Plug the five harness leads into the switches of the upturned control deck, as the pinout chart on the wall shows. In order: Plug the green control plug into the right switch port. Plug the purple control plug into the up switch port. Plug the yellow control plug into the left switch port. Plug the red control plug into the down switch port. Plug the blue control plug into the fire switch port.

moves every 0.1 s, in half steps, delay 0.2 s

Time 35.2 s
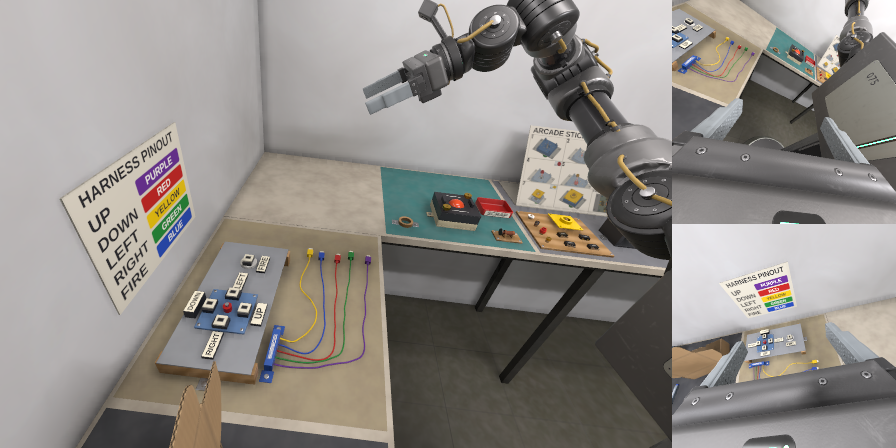C537 R518536397414552500504505600110e624520430 L559558253518544588595470496110e565561141

hold
B503500505
B512500517
B523501533
R489504495 L491502496 B534501548
R484504492 B542502559
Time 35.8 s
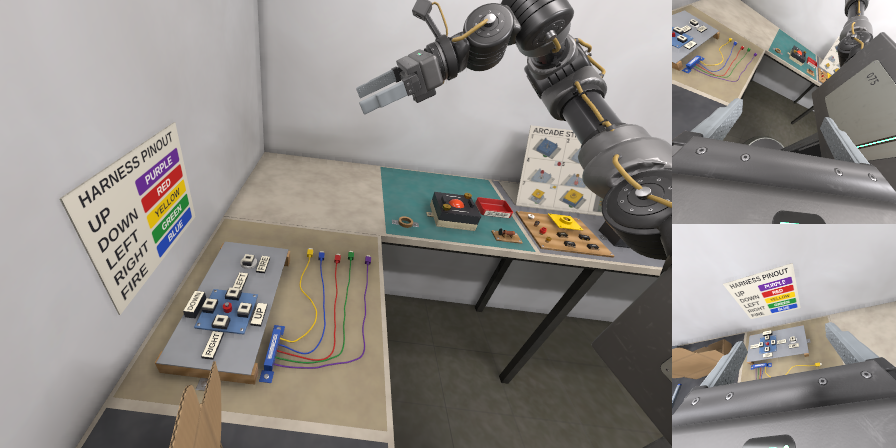C537 R512535394414551498500505600110e619520430 L557557251515544588596471499110e566561139

B547503567
L498502495 B548503570
R504496495 B548503567
B543503560
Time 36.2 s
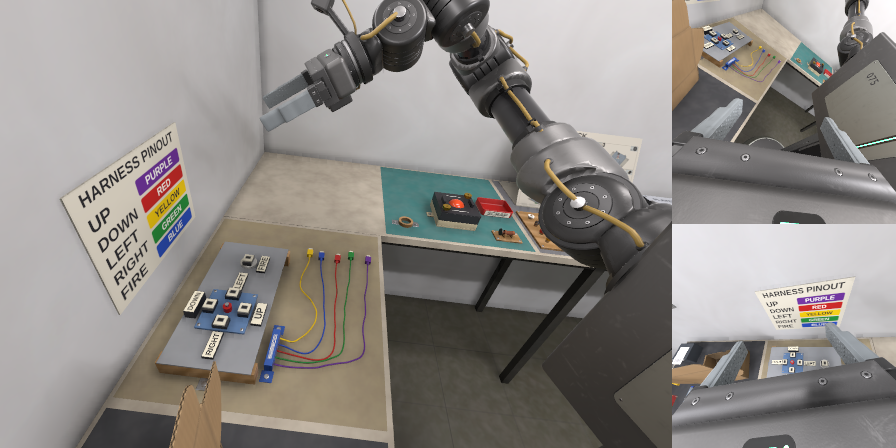C537 R472536364416552482482505598110e576520421 L544558232499544590594470516110e573561126

R503500499 B536502550
B526501536
R508496506 B515501520
R511496510 L507496508
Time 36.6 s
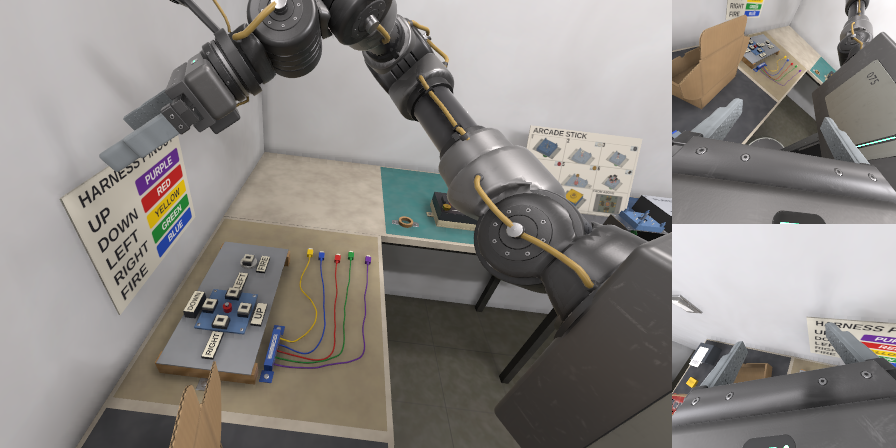C537 R442536330421552468466505594110e532520403 L535558212483544588590470532110e584561112

R510496512
L504498506
hold
R495502496
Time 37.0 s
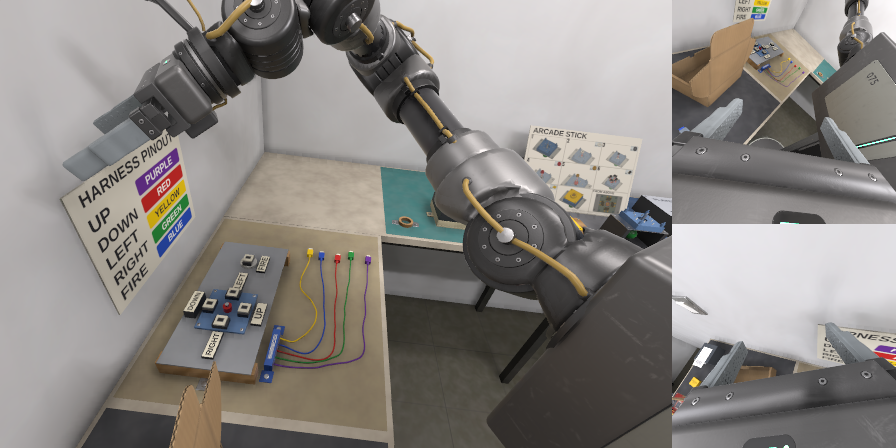C537 R440536327421551466464505593110e524520399 L535558211481544588589470534110e585561110

hold
hold
hold
hold
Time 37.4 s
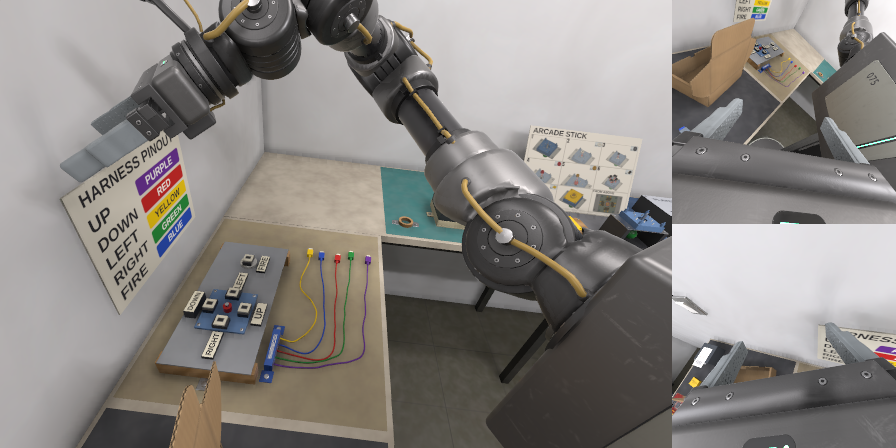C537 R440536326421552466464505593110e524521399 L535558210481544588589470534110e585561110

hold
hold
R501502503503500499500
R502512510509498500500
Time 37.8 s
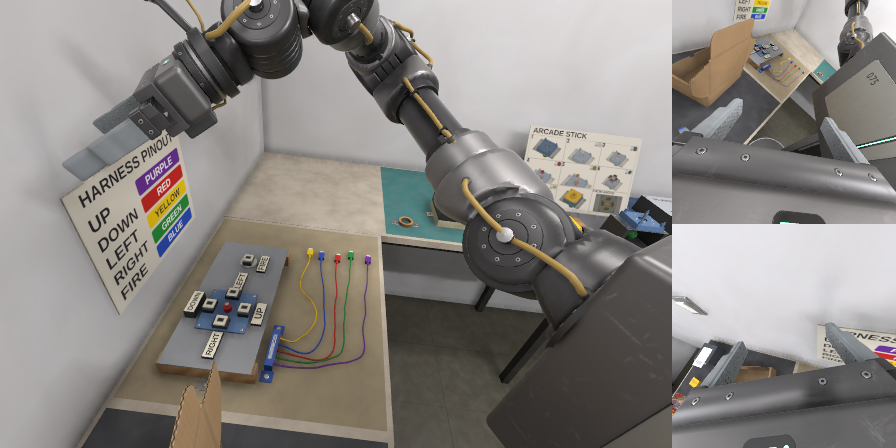C537 R440536327421552466464505593110e524520399 L535558211481544588589470534110e585561110

R503526521519496498500e511492501
R506542534529494496500e518484500
R510552547538494494500e523480503
R518566562548490492500e528480502
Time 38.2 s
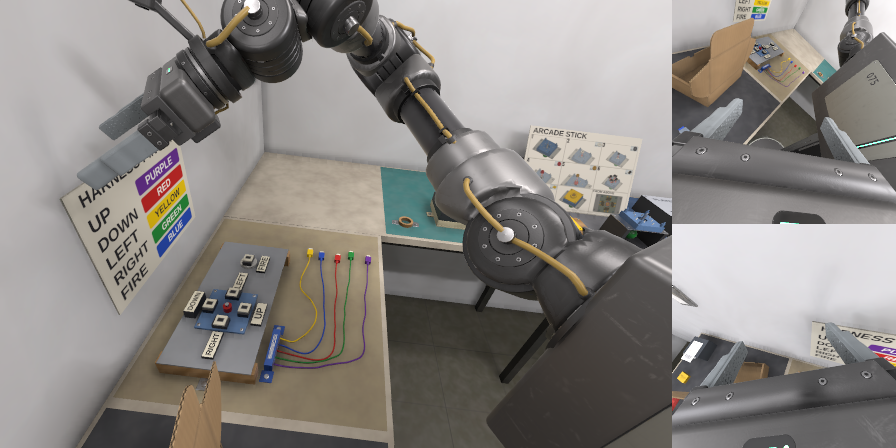C537 R440540330422555470462497592110e525520399 L535558211481544588589470534110e585561110

R527576578554486489500e537476502
R536584594559484484500e543474503
R549588609562482479500e547474503
R566592619562480473500e554476504
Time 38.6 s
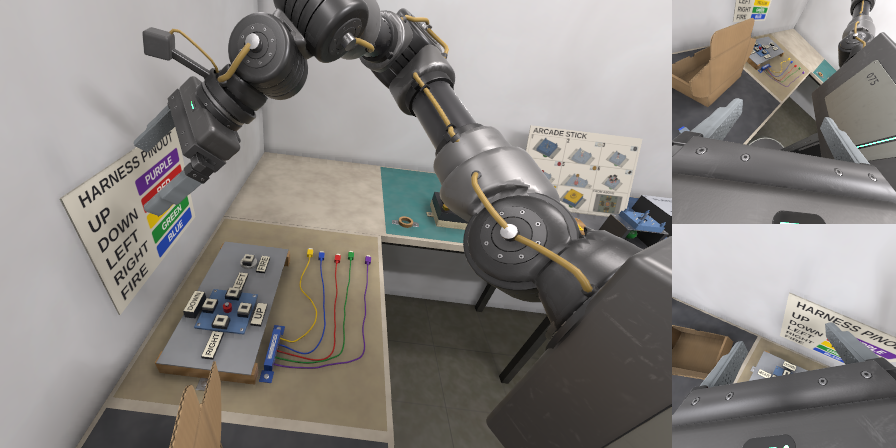C537 R444554343428568485453469583110e531516400 L535558211481544588589470534110e585561110

R582590623561476467500e557476501
R600590627557474461500
R615586623550474458500
R630584617543472454500
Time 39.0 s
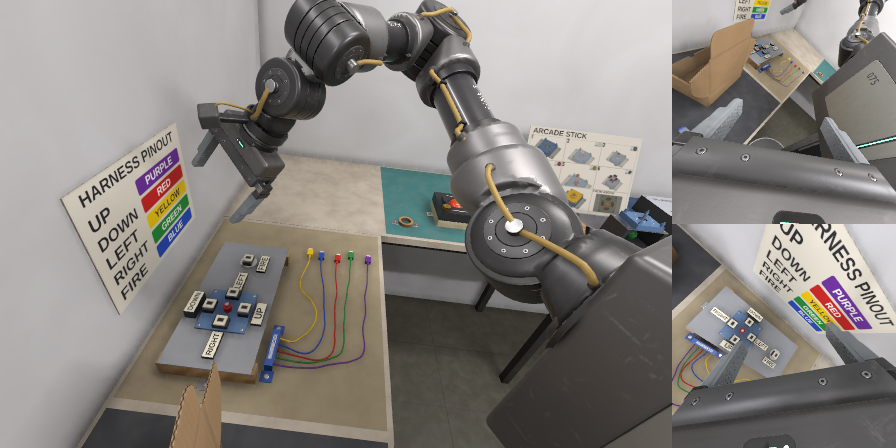C537 R459572367444582508434450556110e542512401 L535558211481544588589470534110e586561110

R638576605535472452500
R641570589526472451500
R639562570518474453500e556500499
R632554554510476458500e555504498
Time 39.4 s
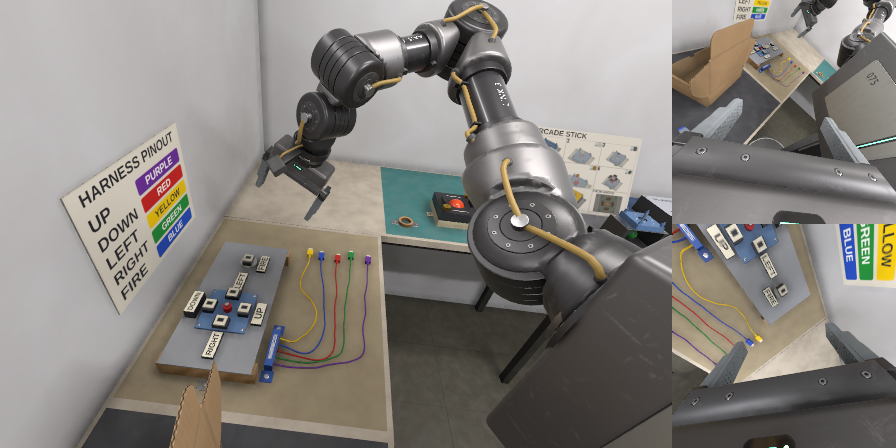C537 R485589390469592524411463527110e556509401 L535558211481544588589470534110e585561110

R620546541505480462500e550504498
R604538529502482468500e539504497
R583530516500486473500e530506499
R558520509498490481500
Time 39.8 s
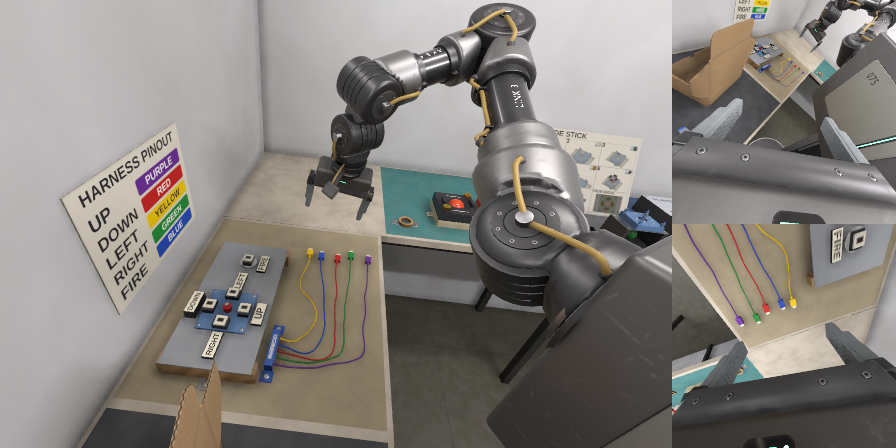C537 R512600401491596527401488510110e568510401 L535558211481544588589470534110e585561110

R534512503498494490500
R514504503500498496500
hold
R500500500
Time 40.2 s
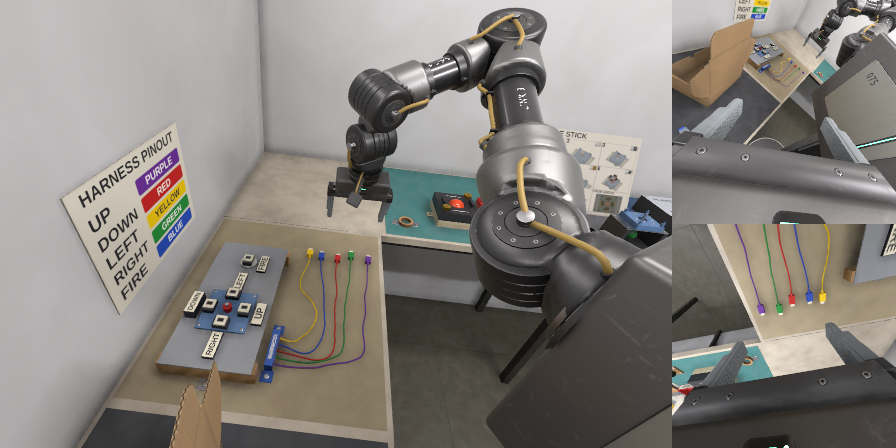C537 R522604402500597526400500503110e574511400 L535558211481544588589470534110e585561110

hold
hold
R502526510502500501460e487496500
R505552518504502500460e477504506
R507576526507504499460
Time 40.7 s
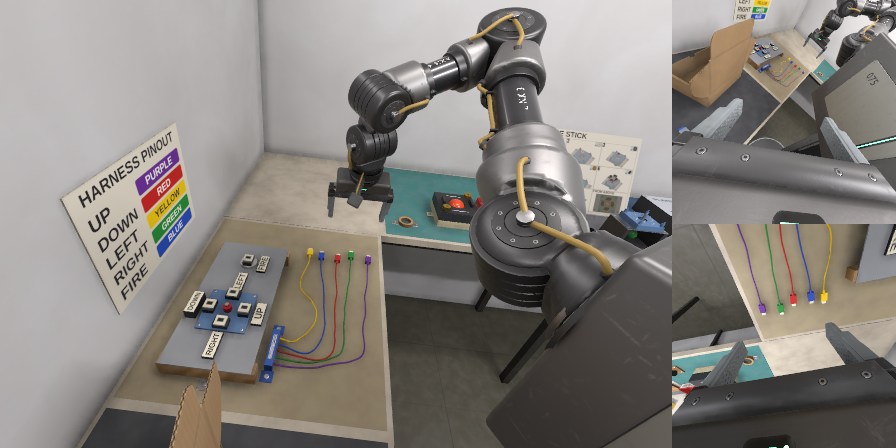C537 R523604402501597526400500503110e574511400 L535558211481544588589470534110e585561110

R505586527509504500460
R506590525509502500460
R507584521509502500460
R506566514507502499464
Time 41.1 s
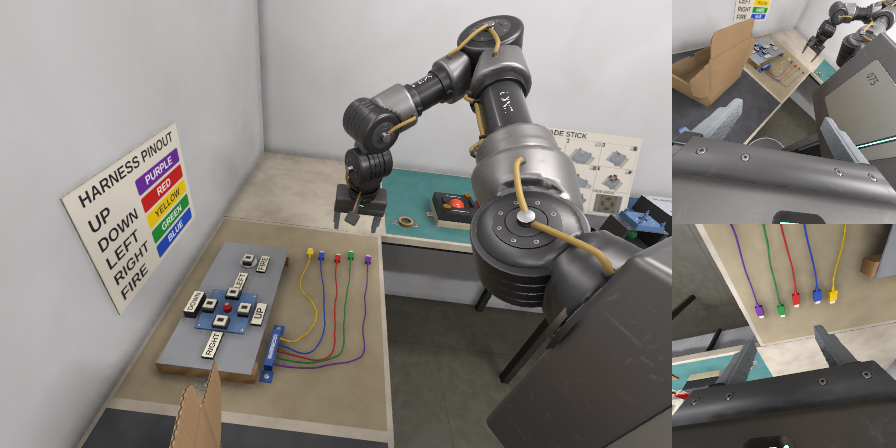C537 R524618407502595530400500505074e568516403 L535558211481544588589470534110e585561110

R504548511504502500500
R502526505e493522505
R502514501502500501500e498516504
hold
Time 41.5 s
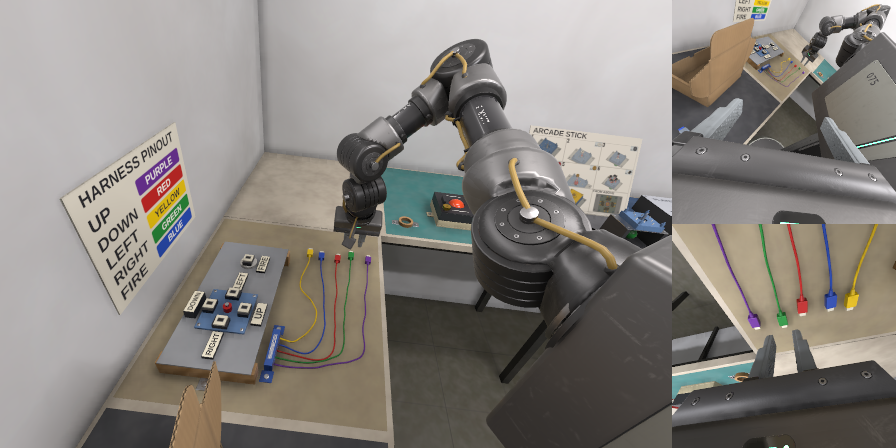C537 R525632410503594535400500507024e562525406 L535558211481544588589470534110e585561110

hold
hold
hold
R499522506514502498500
R499542511528502498500
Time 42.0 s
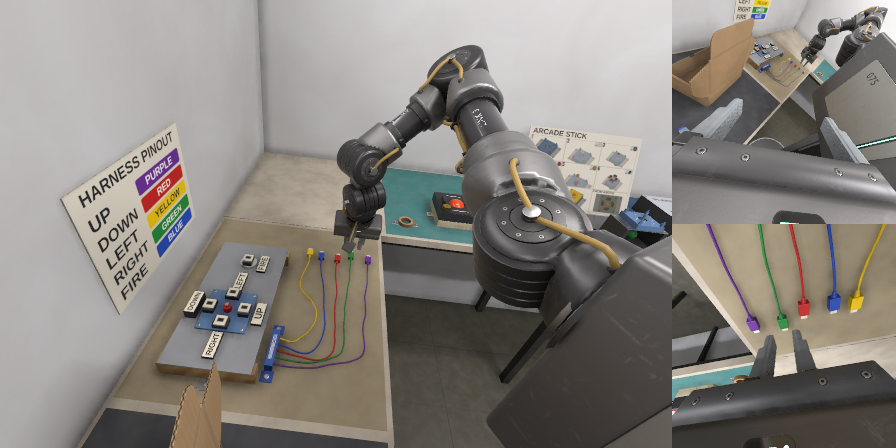C537 R525634411502593535400500507024e562527407 L535558211481544588589470534110e585561110

R497548510523500498500
R499538506
R502526505
R504516502
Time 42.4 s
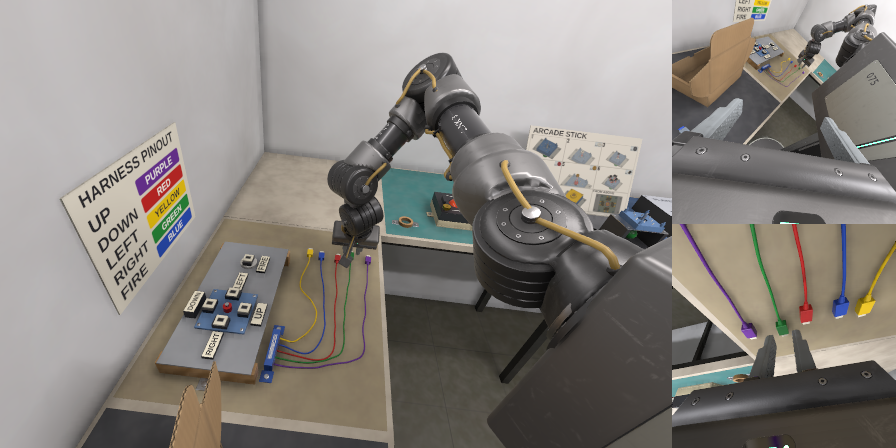C537 R525641412504588547400500507024e550532408 L535558211481544588589470534110e586561110

R502508501
hold
hold
R500500500500500500476
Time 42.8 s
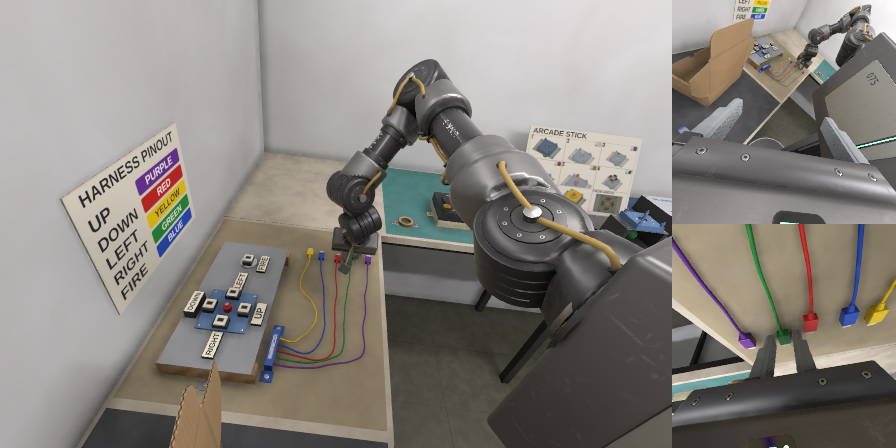C537 R525645413504588548400500508024e548534408 L535558211481544588589470534110e585561110

hold
hold
hold
hold
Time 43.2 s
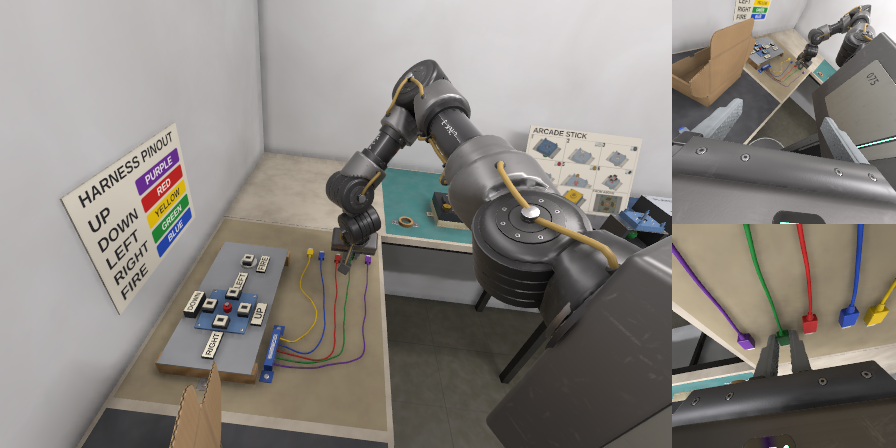C537 R525645413504588548400500508015e548534408 L535558211481544588589470534110e586561110

hold
hold
R497480496491500500500
R490460488481500502500e564472500
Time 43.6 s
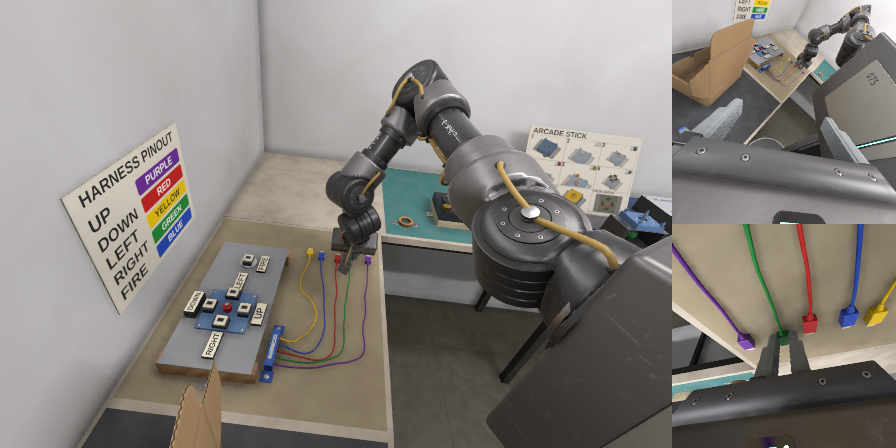C537 R525645413504588548400500508015e548534408 L535558211481544588589470534110e586561110

R478442476470500503500
R465438463462500504500
R450438451461500503500
R440446441461500503500
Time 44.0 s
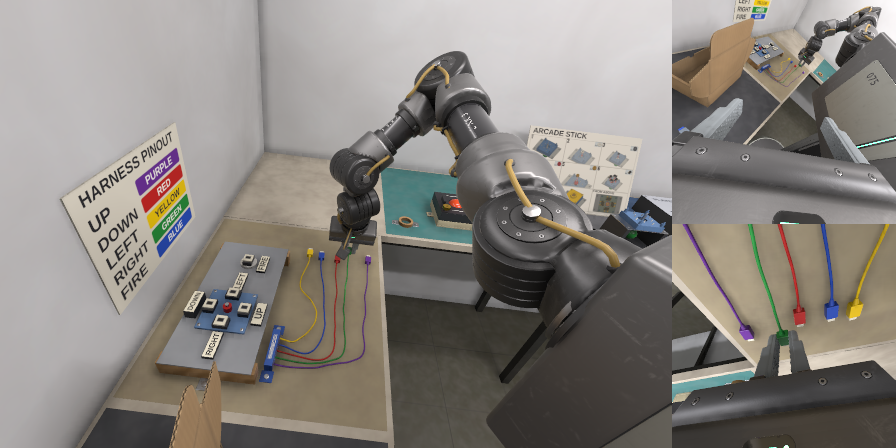C537 R522637410503594534400500507015e557530408 L535558211481544588589470534110e585561110

R432454435459500502500e489500499
R431458433459500502500e481510502
R430462430459500502500
R430468430461500503500
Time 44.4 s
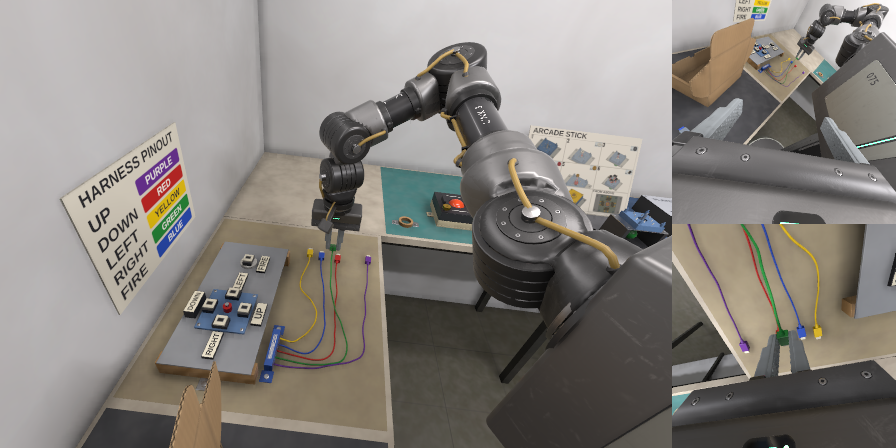C537 R509626397501600506400500507015e560525407 L535558211481544588589470534110e586561110

R426472428461500503500
R425474425459500502500
R427478426459500502500e454536504
R428482429458500504500
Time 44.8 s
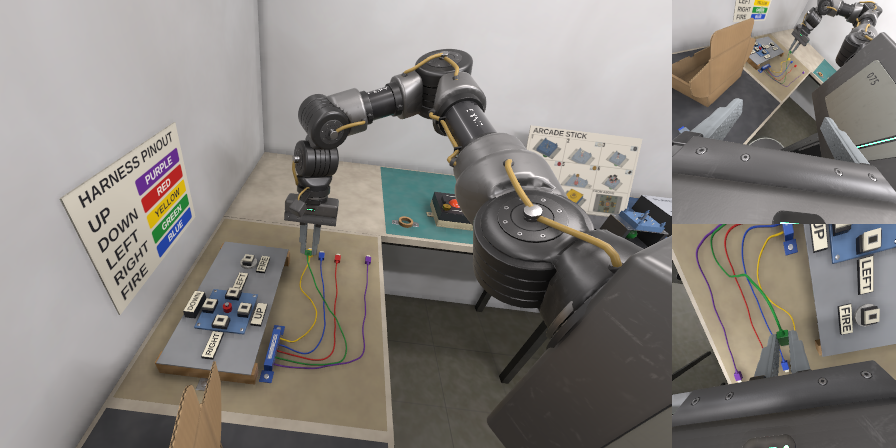C537 R494619383499598478400500507015e553528407 L535558211481544588589470534110e586561110

R424484427458500504500
R426486428461500503500
R425490425461500503500
R425494425461500503500
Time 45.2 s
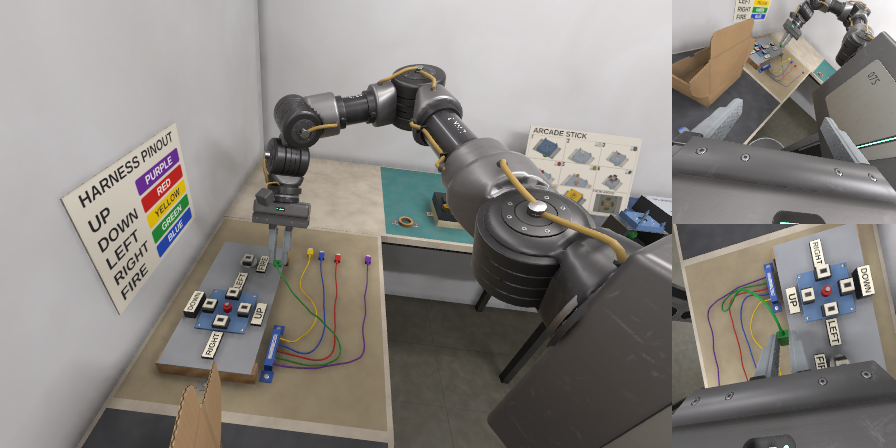C537 R479615368497587451400500507015e543535408 L535558211481544588589470534110e586561110

R431500431461500503500e446538491
R436504435460500505500e451540487
R446512447461502503500
R456518458463502502500
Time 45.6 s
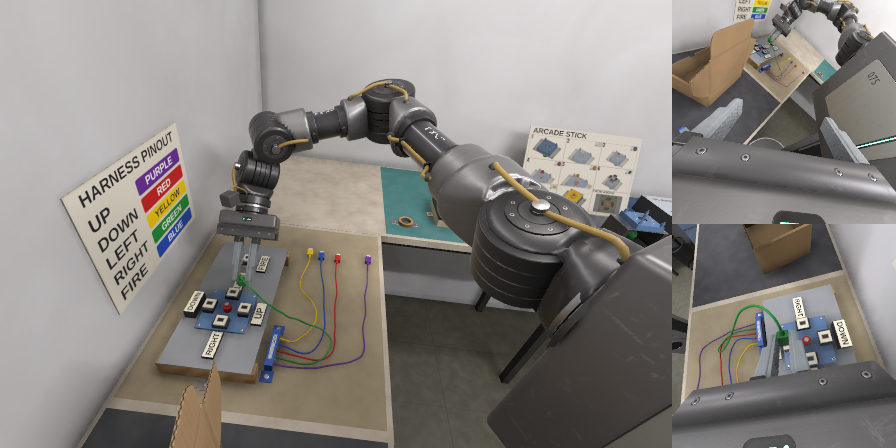C537 R464614354496570429400501507015e531542406 L535558211481544588589470534110e586561110

R469526472470502503500
R485530486479502503500
R496526494488500501500
R503520499496500500500
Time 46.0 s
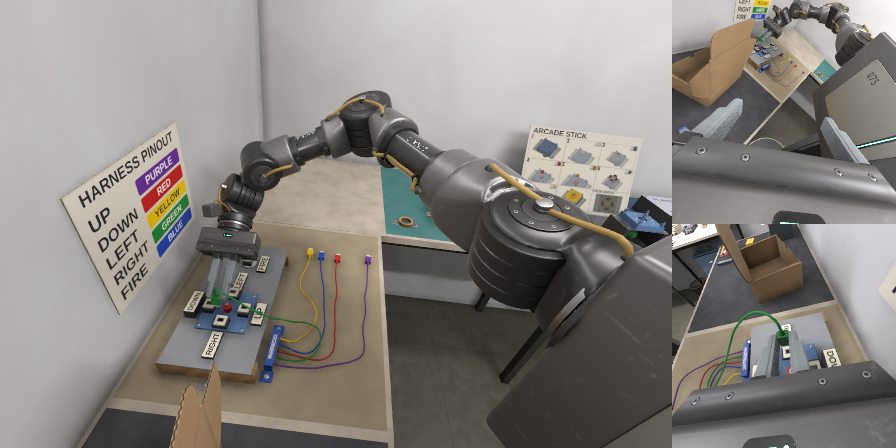C537 R456618346494551414400500507015e522548403 L535558211481544588589470534110e586561110

R502510501
R502506501
R500502500
hold
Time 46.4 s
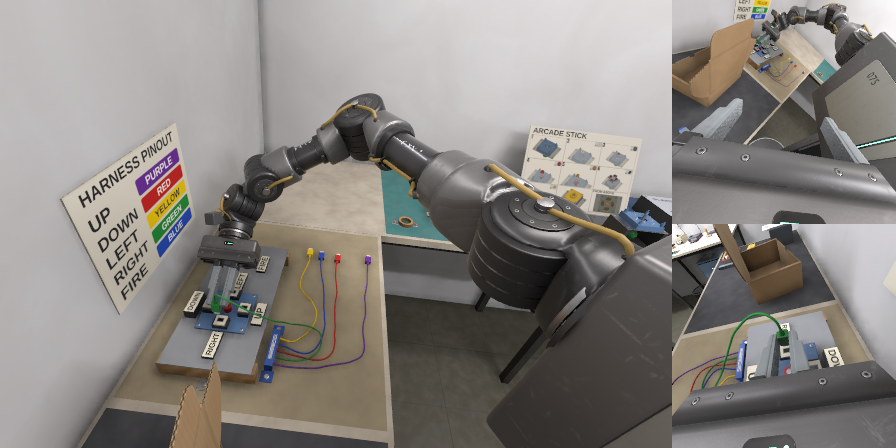C537 R456622345494548412400500507015e520550402 L535558211481544588589470534110e586561110

hold
R504508500
R507516499
R505520498499500502500
R503518499
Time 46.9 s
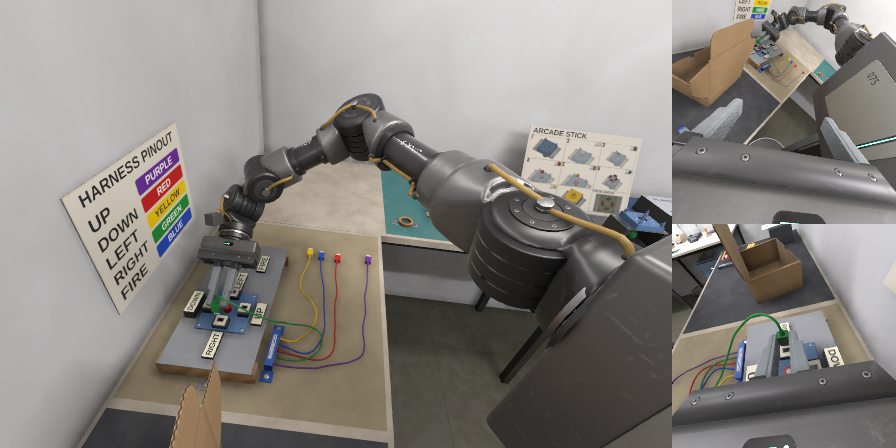C537 R456623345494548412400500507015e520550402 L535558211481544588589470534110e586561110

R500516500
R500516500
R501518498
R502522501
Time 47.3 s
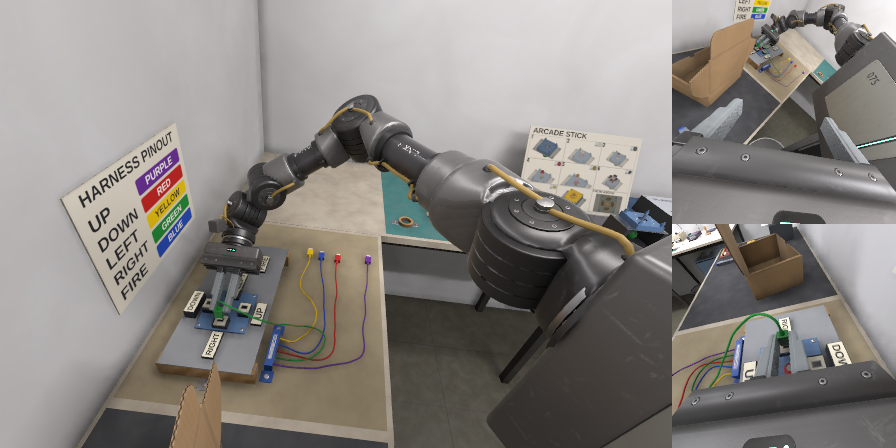C537 R456626345494548412400500507015e519551401 L535558211481544588589470534110e586561110

R502528501
R500534500
R500532500
hold
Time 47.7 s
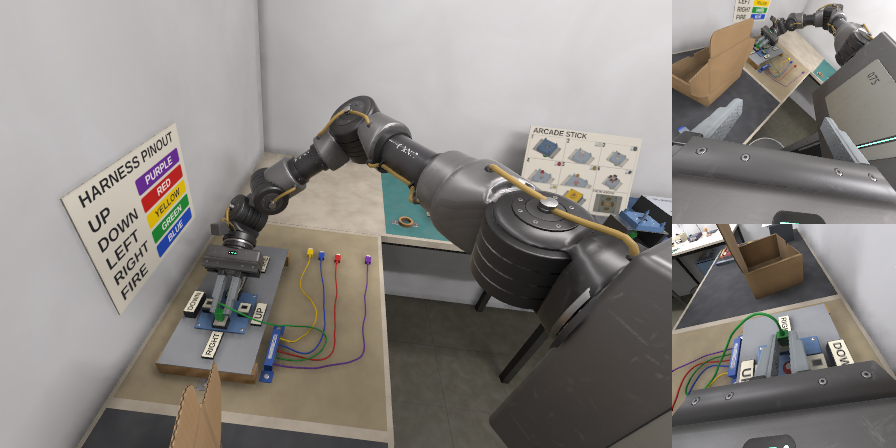C537 R457628345493546411400498507015e517552401 L536558210481544588589470534110e586561110

hold
hold
R500512500
R500500500
R500496500
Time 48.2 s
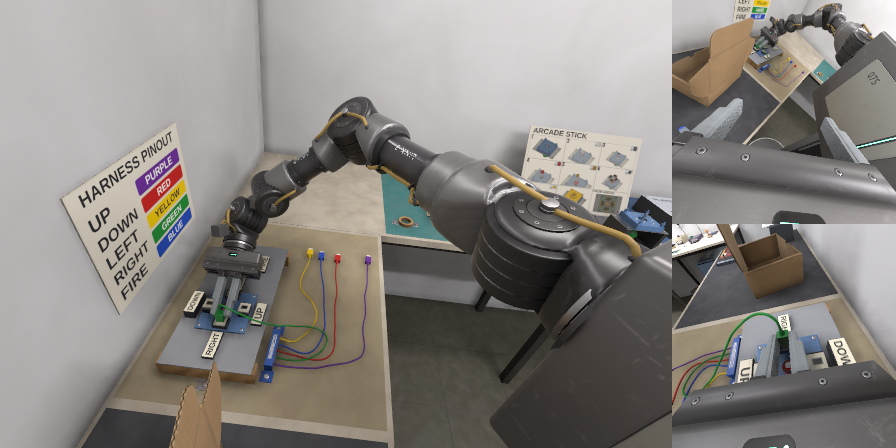C537 R456629345493545411400498507015e517552400 L536558210481544588589470534110e586561110

hold
hold
hold
hold
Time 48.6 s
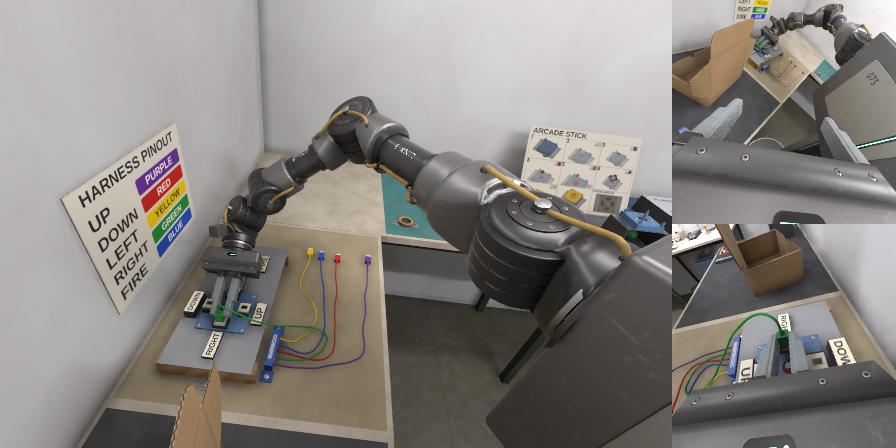C537 R456629345494548412400500507015e518551401 L535558211481544588589470534110e586561110

R500498500498500499510
R500500500498500499509
hold
R501496503502500501500
